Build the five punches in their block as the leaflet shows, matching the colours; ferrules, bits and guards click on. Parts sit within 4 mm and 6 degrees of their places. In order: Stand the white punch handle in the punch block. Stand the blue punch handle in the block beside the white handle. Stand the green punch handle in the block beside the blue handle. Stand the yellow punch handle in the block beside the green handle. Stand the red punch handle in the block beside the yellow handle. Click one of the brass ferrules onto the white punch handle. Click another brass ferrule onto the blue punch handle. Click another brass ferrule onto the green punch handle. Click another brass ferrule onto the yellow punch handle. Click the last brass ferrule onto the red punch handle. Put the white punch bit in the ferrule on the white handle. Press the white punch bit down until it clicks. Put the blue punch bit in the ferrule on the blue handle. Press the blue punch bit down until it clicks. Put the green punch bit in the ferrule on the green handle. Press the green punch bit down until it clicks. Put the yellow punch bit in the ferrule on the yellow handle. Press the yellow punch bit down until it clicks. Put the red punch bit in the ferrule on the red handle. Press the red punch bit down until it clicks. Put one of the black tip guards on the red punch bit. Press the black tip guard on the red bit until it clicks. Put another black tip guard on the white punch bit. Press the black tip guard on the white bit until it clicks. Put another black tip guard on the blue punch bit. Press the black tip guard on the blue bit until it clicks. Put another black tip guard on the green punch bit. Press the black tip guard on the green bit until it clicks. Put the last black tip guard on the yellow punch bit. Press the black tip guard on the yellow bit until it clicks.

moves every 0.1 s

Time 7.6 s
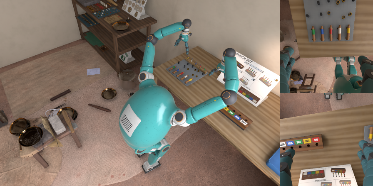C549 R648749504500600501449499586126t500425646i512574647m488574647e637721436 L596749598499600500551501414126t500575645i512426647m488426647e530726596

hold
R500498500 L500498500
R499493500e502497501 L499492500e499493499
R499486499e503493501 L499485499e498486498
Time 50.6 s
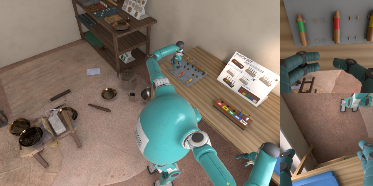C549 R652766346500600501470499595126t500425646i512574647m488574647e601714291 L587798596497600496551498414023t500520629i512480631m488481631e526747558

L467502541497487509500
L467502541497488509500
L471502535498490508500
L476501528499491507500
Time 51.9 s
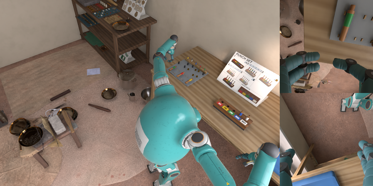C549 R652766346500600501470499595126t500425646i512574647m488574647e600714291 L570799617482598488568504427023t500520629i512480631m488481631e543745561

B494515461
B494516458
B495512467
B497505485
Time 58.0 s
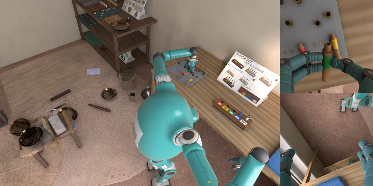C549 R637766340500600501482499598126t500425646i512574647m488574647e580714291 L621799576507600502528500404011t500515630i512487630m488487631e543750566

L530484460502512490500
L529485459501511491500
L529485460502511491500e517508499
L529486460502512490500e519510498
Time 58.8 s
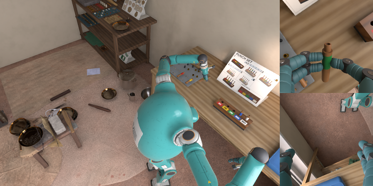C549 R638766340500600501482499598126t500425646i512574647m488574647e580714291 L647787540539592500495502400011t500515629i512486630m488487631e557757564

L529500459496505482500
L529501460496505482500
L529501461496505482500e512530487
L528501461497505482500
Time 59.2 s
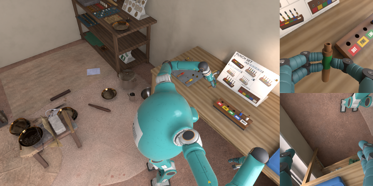C549 R637766340500600501482499598126t500425646i512574647m488574647e580714291 L661787522562578491488498401011t500515629i512486630m488487631e563768559

L528502461497505482500
L529502461496505482500
L529502461496505483500
L529502461497505483500
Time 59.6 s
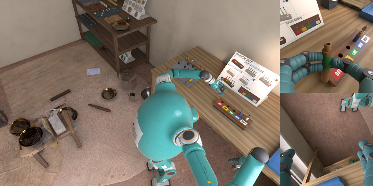C549 R637766340500600501482499598126t500425646i512574647m488574647e580714291 L674787504579558482480497402011t500515629i512486630m488487631e569781551

L529502461497505482500
L529503461496505482500
L529503461496505482500
L528505463497505483500t500487491i500506498m500512493
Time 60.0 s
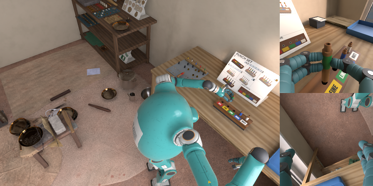C549 R637766340500600501482499598126t500425646i512574647m488574647e580714291 L687787486590534472471498404011t500515629i512486630m488487631e574794538

L521512471498503487500
L513519482499502492500e498522472
L506518492499501496500e495517479
L502512498e495510488
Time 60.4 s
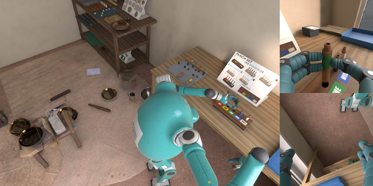C549 R638766340500600501482499598126t500425646i512574647m488574647e580714291 L693792476592521468468500405011t500515629i512486631m488486631e575803527

L500506501e497504495
hold
hold
hold
hold
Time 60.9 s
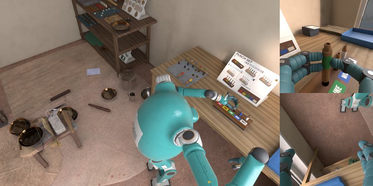C549 R637766340500600501482499598126t500425646i512574647m488574647e580714291 L693794477593520468468500405011t500515629i512486631m488486631e574804525

L500502500
L500504500
L500505499e497505495
L499506500e496506493
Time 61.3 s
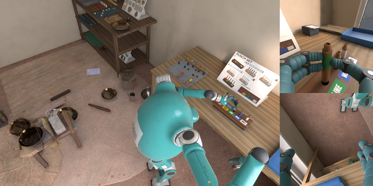C549 R638766340500600501482499598126t500425646i512574647m488574647e580714291 L693796476593521468468500405011t500515629i512486631m488486631e574805524

L499506500e496505495
L500505500e498503496
L500506500e498503496
L500505500e498503496
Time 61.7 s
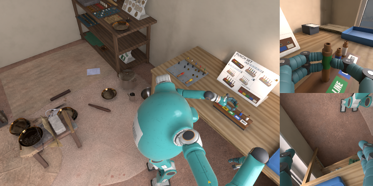C549 R637766340500600501482499598126t500425646i512574647m488574647e580714291 L693798476593520468468500405011t500515629i512486631m488486631e572807522

L500506500e498503496
L500506500e498503496
L500506500e498502496
L500506500e498502497
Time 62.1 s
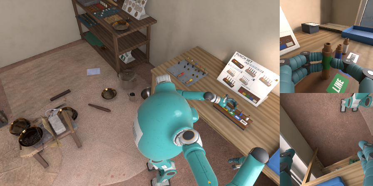C549 R637766340500600501482499598126t500425646i512574647m488574647e580714291 L693801476593520468468500405011t500515629i512486631m488486631e571808521

L500505500e498502497
L500506500e498503496
L500505500e498503496
L500506500e498503496
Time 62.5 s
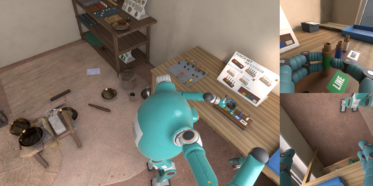C549 R638766340500600501482499598126t500425646i512574647m488574647e580714291 L693803476593520468468500405011t500515629i512486631m488486631e570809519

L500505500e498502497
L500505500e498502497
L500506500e498502497
L500506500e498502497
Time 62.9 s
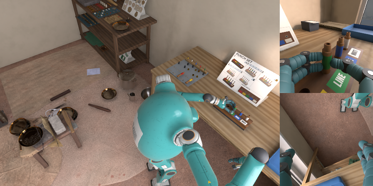C549 R637766340500600501482499598126t500425646i512574647m488574647e580714291 L693806476593520468468500405011t500515629i512486631m488486631e570810518

L500505500e498502497
L500506500e498502497
L500506500e498502497
L500506500e498502497
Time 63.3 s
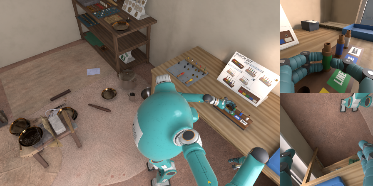C549 R637766340500600501482499598126t500425646i512574647m488574647e580714291 L693807476593520468468500405012t500515629i512486631m488486631e569811516

Le498501498
L500500500
hold
hold
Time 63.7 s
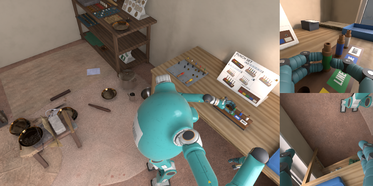C549 R638766340500600501482499598126t500425646i512574647m488574647e580714291 L693807476593520469468499405011t500515629i512486631m488486631e569811516

hold
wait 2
Lt500493496i500503499m500507497
Lt500499500i500501500m500501500
Lt500502500i500499500m500498500
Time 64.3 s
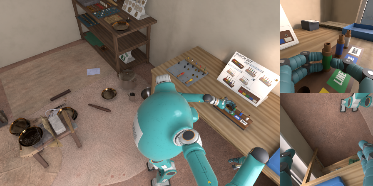C549 R637766340500600501482499598126t500425646i512574647m488574647e580714291 L693807476593520469468500405012t500515629i512486631m488486631e569811516

Lt500503500i500497500m500497500
Lt500504500i500496500m500495500
Lt500504500i500495500m500495500
Li500497500
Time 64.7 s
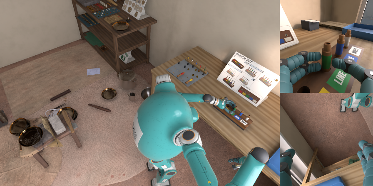C549 R637766340500600501482499598126t500425646i512574647m488574647e580714291 L693807476593521469468500405020t500519630i512482631m488482631e569811516

hold
hold
Lm500500499
L495497502
L487491504
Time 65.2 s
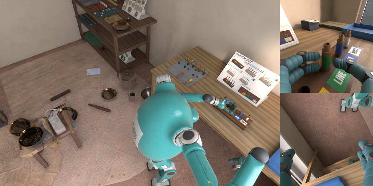C549 R638766340500600501482499598126t500425646i512574647m488574647e580714291 L693806477593520468468500405023t500521629i512481631m488481631e568811516

L479488511501499503500
L474487520502498509500
L474489525502497513500
L478493528503495516500
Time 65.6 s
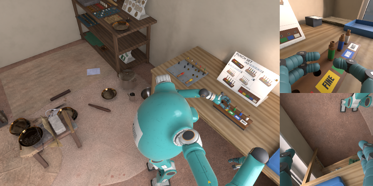C549 R637766340500600501482499598126t500425646i512574647m488574647e580714291 L682802485591532472471499404023t500521629i512481631m488481630e562809523

L481496528504495518500
L482496528503495518500
L482496529503495518500
L481496529504495519500
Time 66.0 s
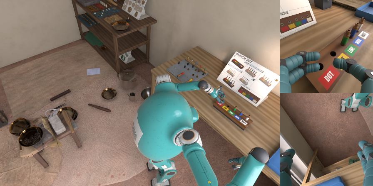C549 R637766340500600501482499598126t500425646i512574647m488574647e580714291 L673801498580556481479497402023t500521629i512481631m488481630e564803532

L482495528504495519500
L482496528503494518500
L482497529503494519500
L482496529504495519500e513480515
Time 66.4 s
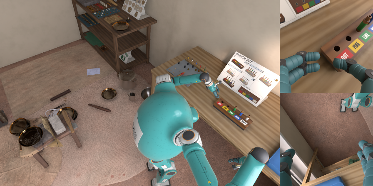C549 R637766340500600501482499598126t500425646i512574647m488574647e580714291 L665800511563577491488498401023t500521629i512481631m488481630e569793542

L482496528504495518500
L482497529503495518500e508472519
L481498530502494518500e502464525
L480500531501492517500e497462526
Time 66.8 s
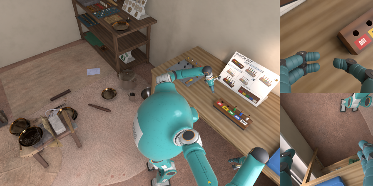C549 R637766340500600501482499598126t500425646i512574647m488574647e580714291 L656799524540592499496501400023t500521629i512481631m488481630e572781550

L479502532499490515500e491463524
L478503534498487513500e484462523
L478503535497486511500e482462520
L477505536496485512500e484473514
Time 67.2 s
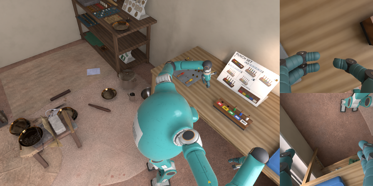C549 R637766340500600501482499598126t500425646i512574647m488574647e580714291 L646800539520598502514499401023t500521629i512481631m488481630e566764560

L476505536496485512500e487478510
L477505535497486512500e488479509
L477504536497486512500
L477505536496486512500e493485504
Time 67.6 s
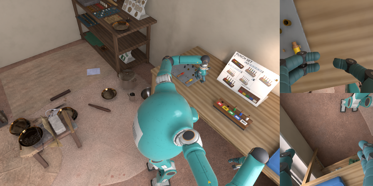C549 R637766340500600501482499598126t500425646i512574647m488574647e580714291 L636803555501600499536499407023t500521629i512481631m488481630e561756564

L477505536497485511500e494482504
L477506536497485511500e497486503
L480511531497488510500e501492501
L486517522499492507500e502497500
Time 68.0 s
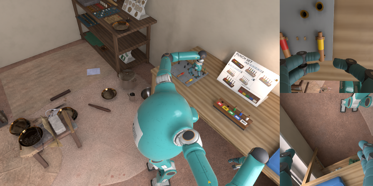C549 R637766340500600501482499598126t500425646i512574647m488574647e580714291 L626806570485599492555502417023t500521629i512481631m488481630e560750565

L492519512500495504500
L497517504500498502500
L500509501
hold
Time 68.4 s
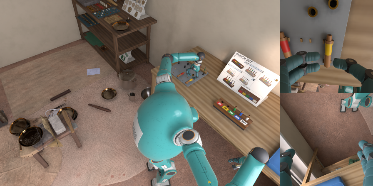C549 R638766340500600501482499598126t500425646i512574647m488574647e580714291 L624812573482598491559504419023t500521629i512481631m488481630e561752564

hold
hold
L501507500
L501514500500500501500
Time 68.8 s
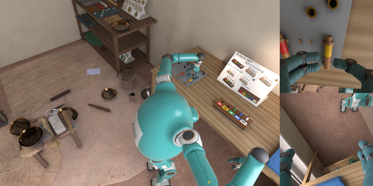C549 R637766340500600501482499598126t500425646i512574647m488574647e580714291 L624815573482598491559504419023t500521629i512481631m488481630e561752564

L501519499
L502521499499500501500
L501517500
L500510500
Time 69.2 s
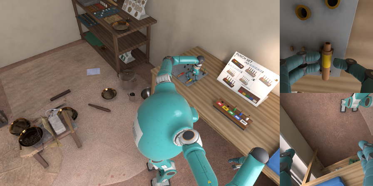C549 R638766340500600501482499598126t500425646i512574647m488574647e580714291 L624822573480598490559504419023t500521629i512481631m488481630e563757563

hold
L500501500
Lt500496500i500505499m500504500
Lt500495500m500505500
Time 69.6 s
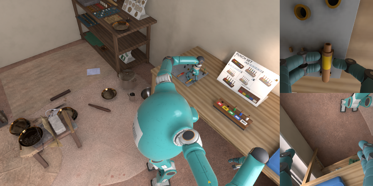C549 R637766340500600501482499598126t500425646i512574647m488574647e580714291 L624823573480598491559504419020t500519629i512481631m488482630e563757563

Li500501500
Lt500497500m500505500
Lt500497500m500505500
Lt500497500m500502500
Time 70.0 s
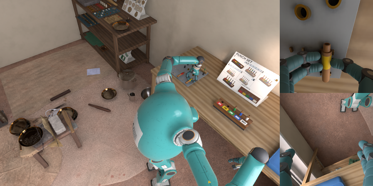C549 R637766340500600501482499598126t500425646i512574647m488574647e580714291 L624823573480598491559504419014t500515630i512481631m488486631e563757563

Lt500498498i500505498m500503498
L500501500t500494495i500509496m500507496
L500500500t500490493i500512494m500511494
L500496499m500511494
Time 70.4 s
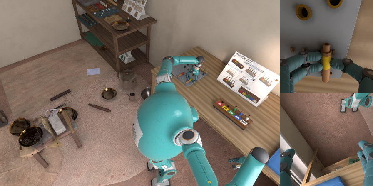C549 R637766340500600501482499598126t500425646i512574647m488574647e580714291 L624823573480598490559504419013t500514629i512483631m488486631e563757563

L501492499t500489493i500511494m500512493
L500486500t500489494i500509496m500513493
L500485500
L500490500i500508497
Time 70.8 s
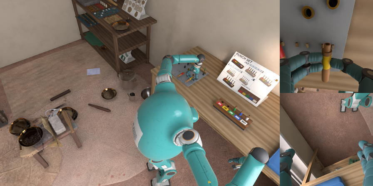C549 R637766340500600501482499598126t500425646i512574647m488574647e580714291 L624817573481598491559504419012t500515630i512486630m488486631e562754564

hold
hold
hold
L505495493
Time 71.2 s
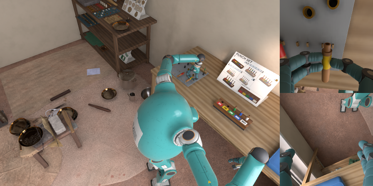C549 R637766340500600501482499598126t500425646i512574647m488574647e580714291 L624817573480598490559504419012t500515630i512486630m488486631e562754564

L511489485500501499500
L517484477501505498500
L521482471501510497500
L522481469500515496500
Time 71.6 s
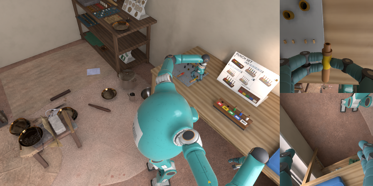C549 R637766340500600501482499598126t500425646i512574647m488574647e580714291 L632810562483598494550503413012t500515630i512486630m488486631e566753563

L520481471500517496500
L520481473501517496500t500488492i500507497m500513492e514490498
L520482472501517495500
L520481472501517495500
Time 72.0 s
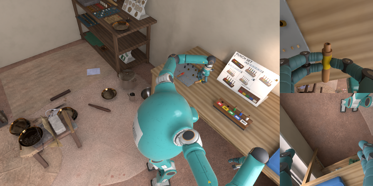C549 R638766340500600501482499598126t500425646i512574647m488574647e580714291 L641801549489599499525502403012t500515630i512486630m488486631e573750562

L520481472500517495500e516489496
L520482472500518495500e517488496
L519482473501517495500
L519482472501517495500
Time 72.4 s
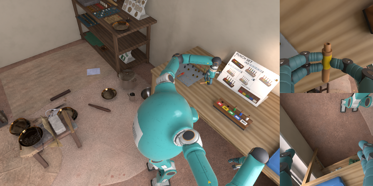C549 R638766340500600501482499598126t500425646i512574647m488574647e580714291 L650793537497600502499502400012t500515630i512486630m488486631e580747559

L520481473500517495500i500506498e517488493
L518485474500515494500
L516489477499511491500
L515495479498507487500
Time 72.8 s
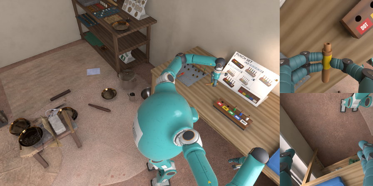C549 R638766340500600501482499598126t500425646i512574647m488574647e580714291 L658787526509600501479503402011t500515630i512486630m488486631e586744557

L513497481496503484500
L512499483495501482500
L512500482495501482500e486512505
L511500483496501482500e487514504
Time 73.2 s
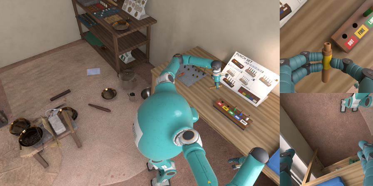C549 R637766340500600501482499598126t500425646i512574647m488574647e580714291 L664787517535594494477502403011t500515630i512486630m488486631e581747559

L512501483495501482500
L512501483495501482500
L512501482495501482500
L512501482495501482500m500514491
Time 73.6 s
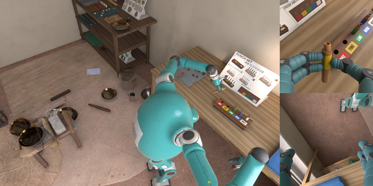C549 R637766340500600501482499598126t500425646i512574647m488574647e580714291 L670787509559580487476501403011t500515630i512486631m488486631e576753560

L512502483496501483500
L512502482496501483500
L512502482495501482500
L512502482495501482500
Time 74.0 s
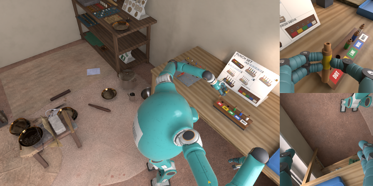C549 R638766340500600501482499598126t500425646i512574647m488574647e580714291 L675787501577561481475500403011t500515630i512486631m488486631e573763559

L512502482496501482500
L512502483496501482500
L512502483495501482500
L512502482495501482500i500505499
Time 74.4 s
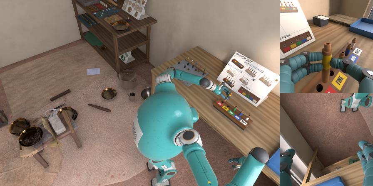C549 R637766340500600501482499598126t500425646i512574647m488574647e580714291 L681787493590536476474500403011t500515630i512486631m488486631e570778553

L512505482496501483500e492546470
L509512486497501487500e488551461
L506518492498500491500e486548459
L503518496e489531470
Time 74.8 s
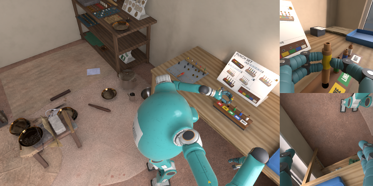C549 R637766340500600501482499598126t500425646i512574647m488574647e580714291 L685792488594519474473500404011t500515630i512486631m488486631e565798538

L501512499e493515484
L500504500500500499500
hold
hold
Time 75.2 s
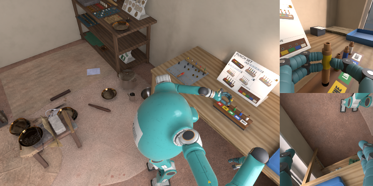C549 R637766340500600501482499598126t500425646i512574647m488574647e580714291 L685794488595518474473500404011t500515630i512486631m488486631e563802534

L500500500
hold
L500503500499500498500
L500505499499500496500e494509491
L500506499499500496500e494510489
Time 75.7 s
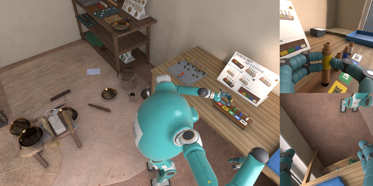C549 R638766340500600501482499598126t500425646i512574647m488574647e580714291 L685795487595515473473500404011t500515630i512486631m488486631e562804532

L500506500e495507492
L500505501e497504495
L500506500e498503496
L500506500e498503497
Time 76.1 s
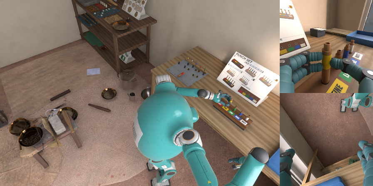C549 R637766340500600501482499598126t500425646i512574647m488574647e580714291 L685797488595513473473500404011t500515630i512486631m488486631e561806529

L500506500e498502497
L500506500e498503496
L500505500e498503496
L499506500e498503497
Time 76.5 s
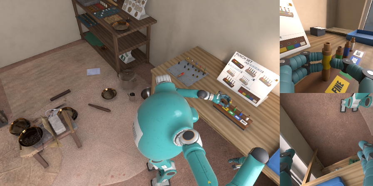C549 R637766340500600501482499598126t500425646i512574647m488574647e580714291 L685800488595513474473500404011t500515630i512486631m488486631e560807528

L500505500e498502497
L500506500e498502497
L500505500e498502497
L500506500m500514490e498502497
